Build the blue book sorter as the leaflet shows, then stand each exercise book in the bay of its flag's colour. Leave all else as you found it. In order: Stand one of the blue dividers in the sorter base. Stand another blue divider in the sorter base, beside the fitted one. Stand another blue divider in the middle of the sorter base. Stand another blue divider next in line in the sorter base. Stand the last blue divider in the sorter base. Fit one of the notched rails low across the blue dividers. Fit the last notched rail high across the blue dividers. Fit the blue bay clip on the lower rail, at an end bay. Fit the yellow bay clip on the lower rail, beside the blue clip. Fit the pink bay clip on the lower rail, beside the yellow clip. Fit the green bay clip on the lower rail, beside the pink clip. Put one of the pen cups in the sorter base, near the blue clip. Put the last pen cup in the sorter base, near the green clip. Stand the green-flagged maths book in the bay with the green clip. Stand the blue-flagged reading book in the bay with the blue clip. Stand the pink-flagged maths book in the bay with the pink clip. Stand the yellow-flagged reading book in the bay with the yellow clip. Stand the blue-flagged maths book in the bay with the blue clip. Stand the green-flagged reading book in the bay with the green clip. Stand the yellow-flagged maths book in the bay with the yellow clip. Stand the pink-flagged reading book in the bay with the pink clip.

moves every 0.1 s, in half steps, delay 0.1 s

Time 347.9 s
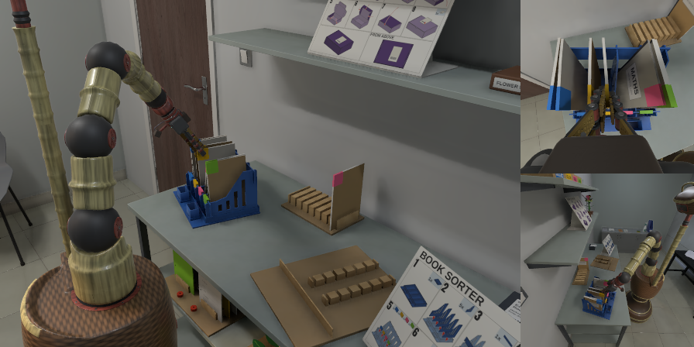C526 R442675655552584516540493409006e400566551

hold
hold
hold
hold
hold
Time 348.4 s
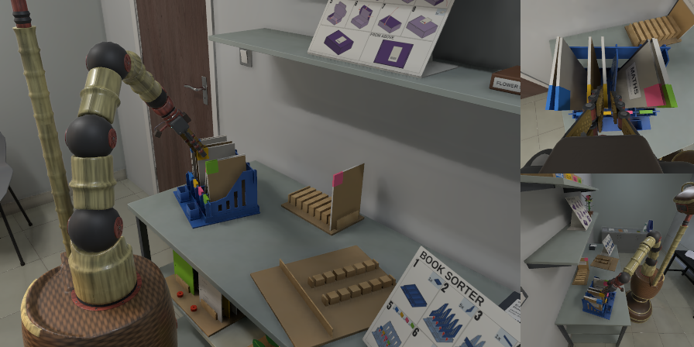C526 R442676655551584516541493409013e400566551

R486474494
R475450487500500500504
R470424479
R483418469
R529436463501498501500
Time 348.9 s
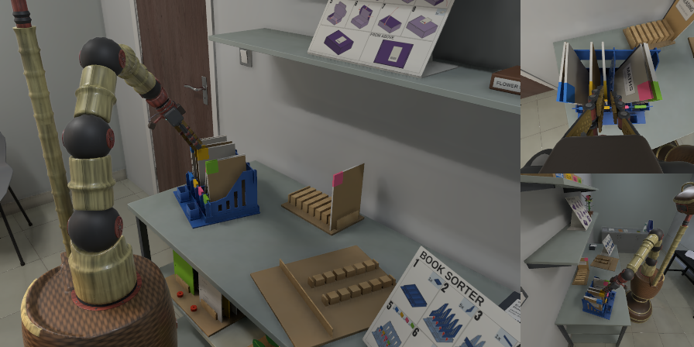C526 R437662651551584516541493409017e398560543

R579468456501496501500
R606484453
R607486454500498500500
R603484456501496499500
R601484454501496499500
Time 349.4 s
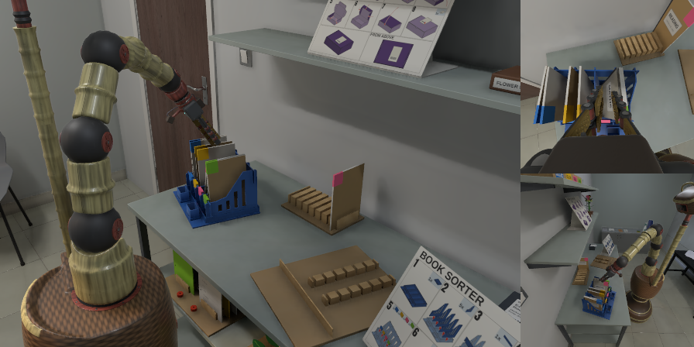C526 R460657641550585518543494410017e404556534

R603484453501496499500
R603488453501496499500
R604488454501496499500
R604490454500496500500
R604492454500494500500
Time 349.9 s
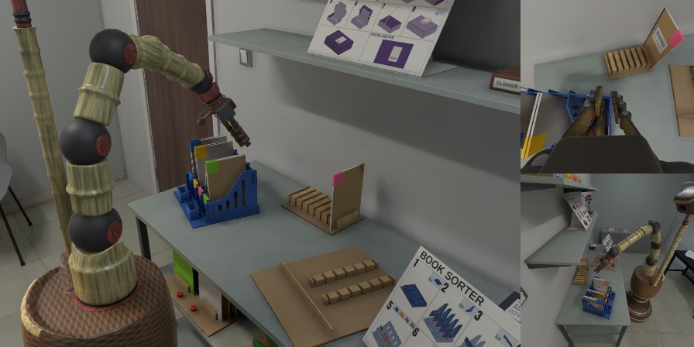C526 R488655630548585522547496412017e412554527

R604492454501494499500
R603492453501494499500
R601494454501494499500
R603496453501494499500
R604496454501494499500
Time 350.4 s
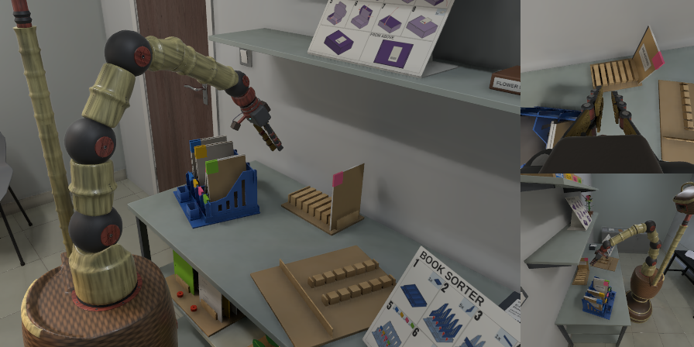C526 R516654618546585525553497415017e421555524

R604496454501494499500
R603498453501494499500
R602504451501494499500
R600508453501492499500
R599512454501492499500
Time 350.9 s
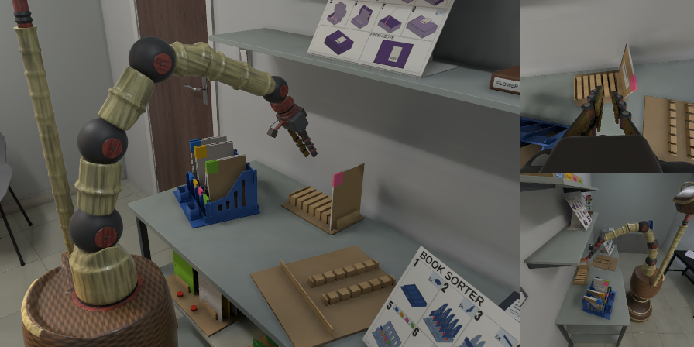C526 R544655606544585530558499418017e435558524

R593516457503492500500
R571518465503492500500
R545518475
R521514487500498497500
R505510493
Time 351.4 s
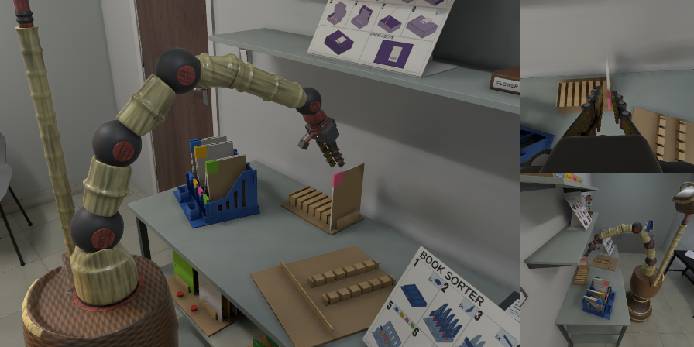C526 R564661598541585534563500422017e449565523

hold
hold
hold
R500514497
R501532499
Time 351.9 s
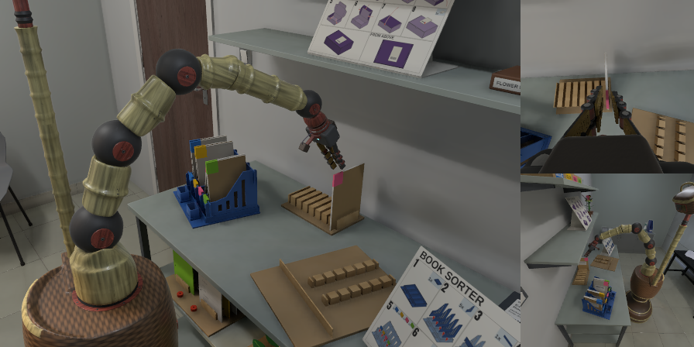C526 R564662598542584534563500422017e450566523

R500544497
R499540499500498500500
R497532497
R499524496500500500483
R499514496
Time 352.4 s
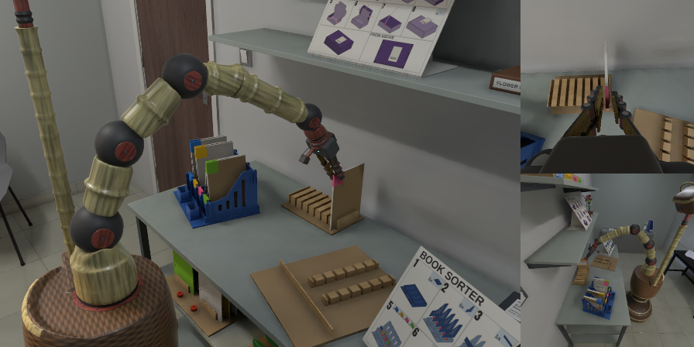C526 R564673598541585534564500423017e453569525

hold
R499498499
hold
hold
hold
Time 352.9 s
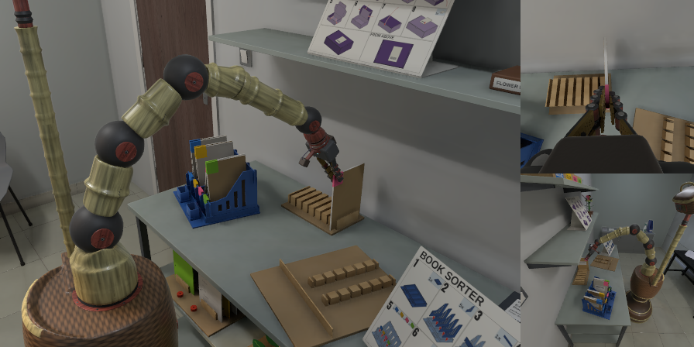C526 R564675598541585534564500423006e454569526

hold
hold
R499472496
R497444497
R493410498
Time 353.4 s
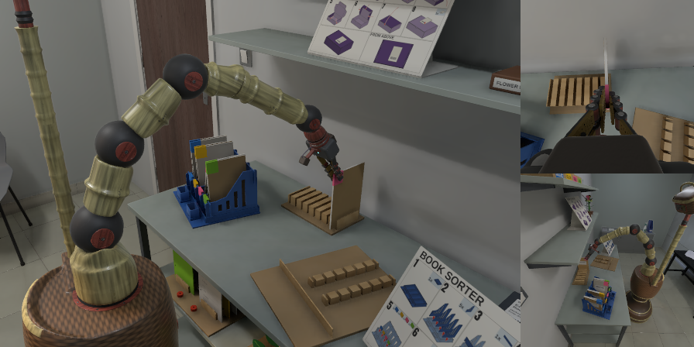C526 R564672598541585533563500423006e453569525

R482398498
R466392498
R445402499
R425418500501502501500
R406438501
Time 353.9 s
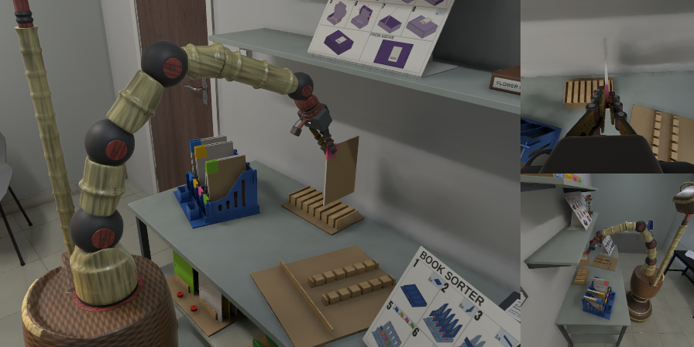C526 R555647598541585533563500423006e442560520

R397458502500502500500
R391468504500502500500
R391472507501504501500
R390472510501504501500
R392470514500504503500
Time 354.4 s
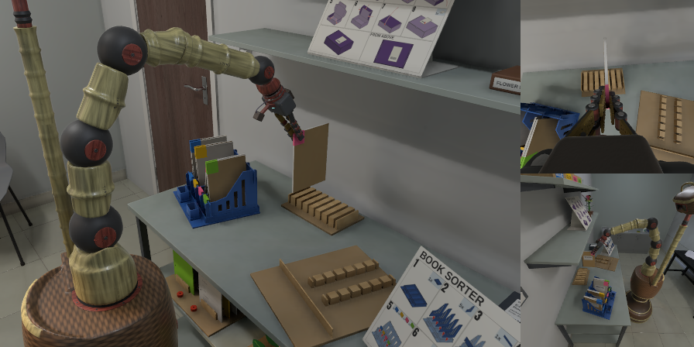C526 R524636600543584532560500420006e418550510

R394466520500506503500
R397462526500508503500
R397460529500508500500
R399458532500508500500
R401458533501510501500
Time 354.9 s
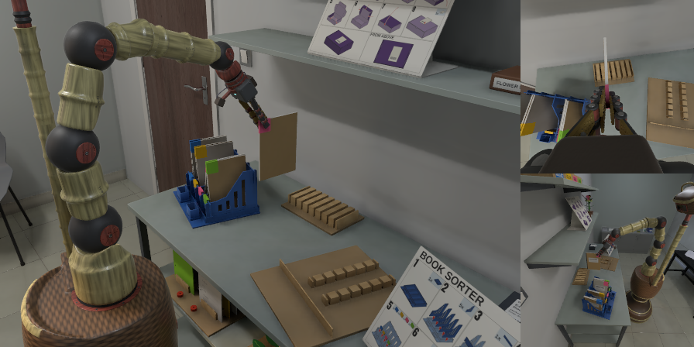C526 R499628606545585529555499417006e407547505

R400458536501510501500
R400460536501508501500
R398464536501508501500
R396466534501508501500
R396468534501506501500
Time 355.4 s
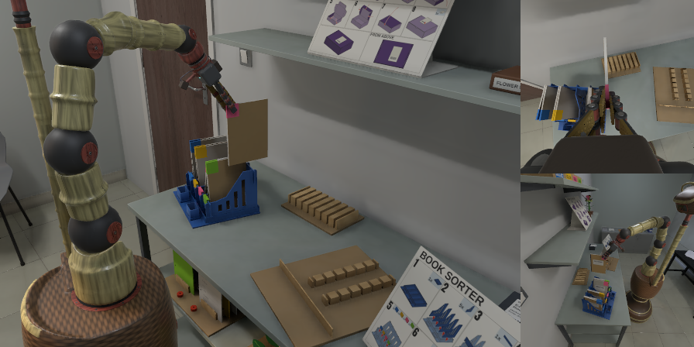C526 R473618616547584525547499412006e401546502

R395472533500506503500
R394476531500506503500
R394478531501504501500
R391488531501502501500
R392500530501502501500
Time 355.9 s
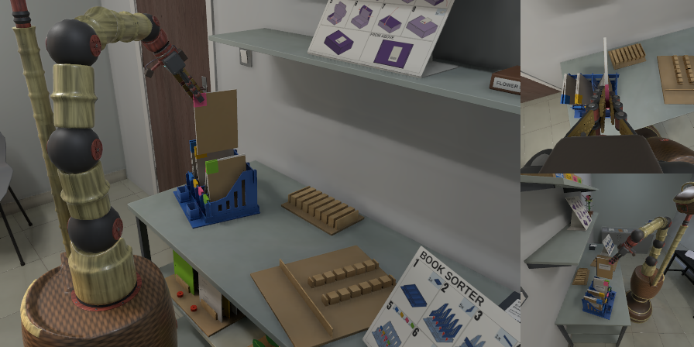C526 R445611625548585523542500409006e398546504

R399526529499504501500
R408552526
R432578521501502501500
R457596512
R477602502
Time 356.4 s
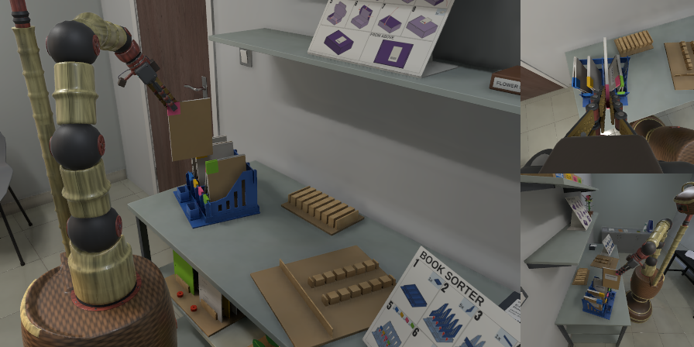C526 R422624632549585521540500408006e395548513

R492600497
R497582497
R499560499
R497534497
R499518496
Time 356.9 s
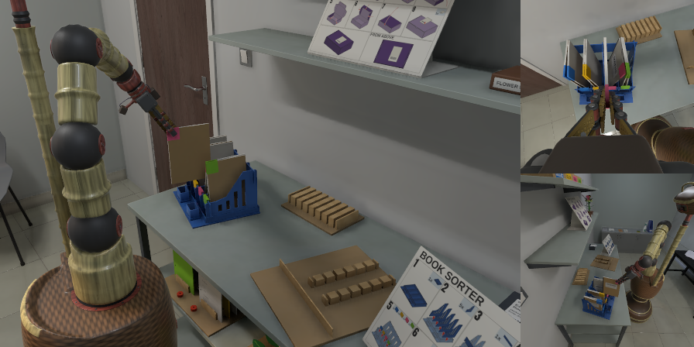C526 R420647633549585521540500408006e394551519

R499504496500500500500
hold
hold
hold
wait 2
R522496504
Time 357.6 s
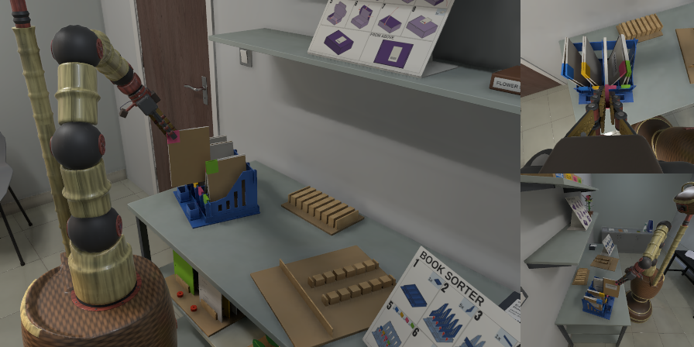C526 R420648633548585521540500408006e394551519

R548498511501500499500
R570498521503500500500
R580498522
R584496524504498499500
R581498521
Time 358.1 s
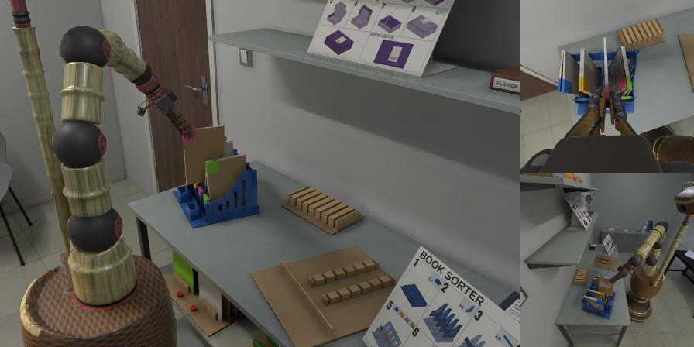C526 R439649638547585522540501409006e398552524

R563510513504498499500
R541524506504500499500
R519540497506500500500
R505550490506500500500
R499556487506500500500
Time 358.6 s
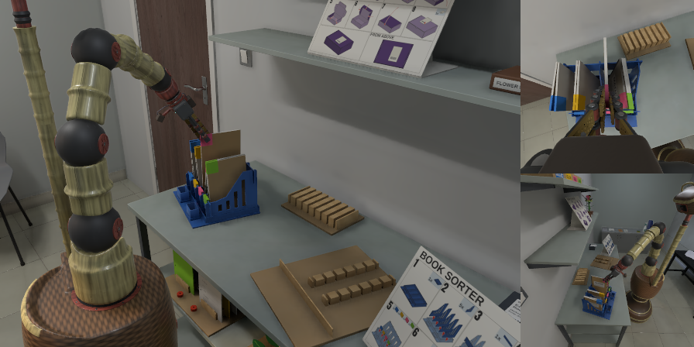C526 R449656640547585525541505409006e402554527

R499556487506500500500
R500546492504500502500
R500538494504500502500
R499530496
R497526494
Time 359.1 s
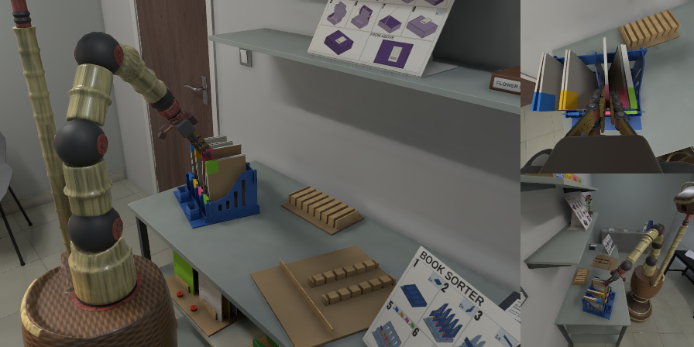C526 R449670639546584528540509409006e402556530

R499518496
R499514496
R499504496499500501500
R500498494497500500500
hold
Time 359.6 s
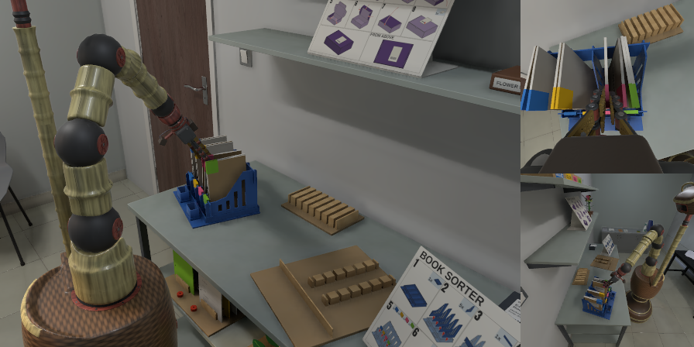C526 R449675638546584528541508409006e403558532

R499498496497500497500
R499498496
R499498496497500497500
R502500496
R502504496497500500500
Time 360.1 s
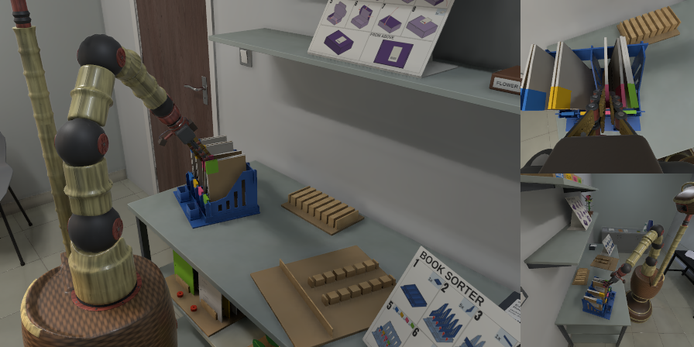C526 R449675638547584526541505409006e403558532

hold
hold
R500500497500500500510
R500498497500500500507
hold
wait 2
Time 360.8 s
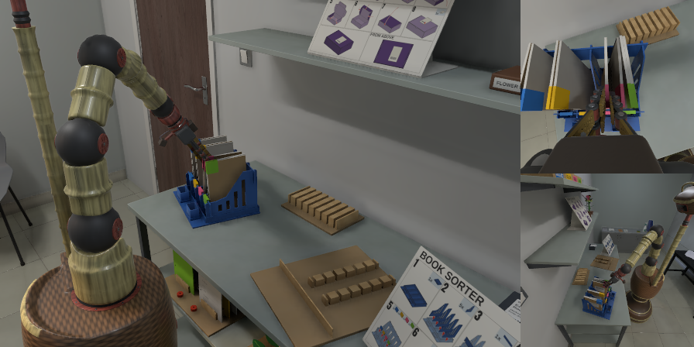C526 R449676638547584525541505409007e403559533

hold
R497496497
hold
hold
hold
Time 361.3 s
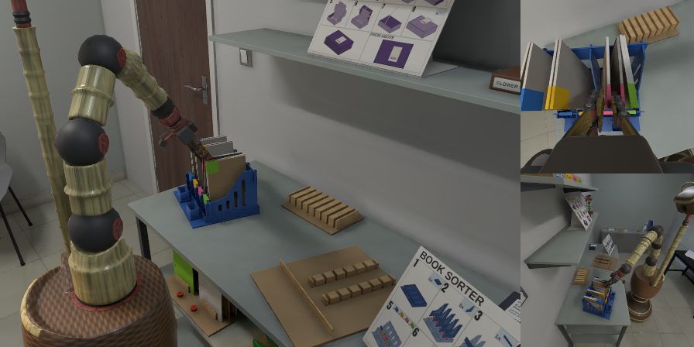C526 R449676638547584525541504409013e403559533

R500474497
R499450496500500500540
R492426494500500500540
R482422489500500500540
R461436481501500501540
